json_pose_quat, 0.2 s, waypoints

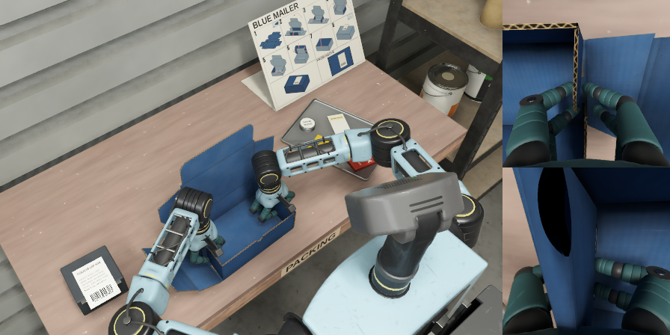R 486 -131 -1, 1 -18 -98, -3 98 -18, 5, tips 19 -6 106, 19 15 105, -19 15 105, -19 -6 105. L 475 122 35, -1 0 -100, -1 100 0, 9, tips 20 2 126, 19 -23 130, -19 -17 130, -19 17 129. Base. Camera -116 428 1193, 50 -39 -78, -62 -79 0
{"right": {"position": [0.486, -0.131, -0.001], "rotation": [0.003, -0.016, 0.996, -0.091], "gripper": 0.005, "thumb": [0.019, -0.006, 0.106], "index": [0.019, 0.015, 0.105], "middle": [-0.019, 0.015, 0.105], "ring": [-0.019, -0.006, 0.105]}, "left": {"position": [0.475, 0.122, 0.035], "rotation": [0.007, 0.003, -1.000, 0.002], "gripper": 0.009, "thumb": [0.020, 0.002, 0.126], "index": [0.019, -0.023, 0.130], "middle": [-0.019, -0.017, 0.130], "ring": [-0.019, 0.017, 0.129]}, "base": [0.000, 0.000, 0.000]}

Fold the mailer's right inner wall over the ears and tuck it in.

{"right": {"position": [0.486, -0.132, -0.008], "rotation": [0.001, -0.017, 0.995, -0.100], "gripper": 0.000, "thumb": [0.019, 0.000, 0.103], "index": [0.019, 0.008, 0.101], "middle": [-0.019, 0.008, 0.101], "ring": [-0.019, 0.002, 0.100]}, "left": {"position": [0.476, 0.121, 0.034], "rotation": [0.009, 0.004, -1.000, -0.001], "gripper": 0.026, "thumb": [0.019, 0.027, 0.130], "index": [0.019, -0.016, 0.127], "middle": [-0.019, -0.016, 0.128], "ring": [-0.019, 0.016, 0.128]}}
